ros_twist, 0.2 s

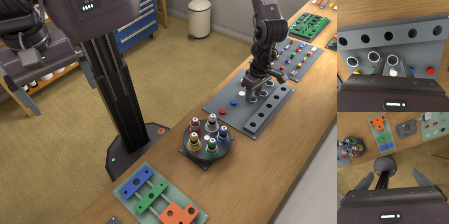R 394 -205 1258, 0 0 -100, 0 -100 0, 110. L 426 392 886, 0 0 -100, 3 -100 0, 44. Base. Camera 813 -184 1581, -58 29 -76, 55 83 -10

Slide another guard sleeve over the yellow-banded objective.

right_twist: {linear: {x: 0.000, y: 0.000, z: 0.000}, angular: {x: 0.00, y: 0.00, z: 0.00}}
right_gripper: {position: 0.110}
left_twist: {linear: {x: 0.002, y: -0.001, z: -0.055}, angular: {x: 0.00, y: 0.00, z: 0.00}}
left_gripper: {position: 0.044}
cmd_vel: {linear: {x: 0.000, y: 0.000}, angular: {z: 0.00}}
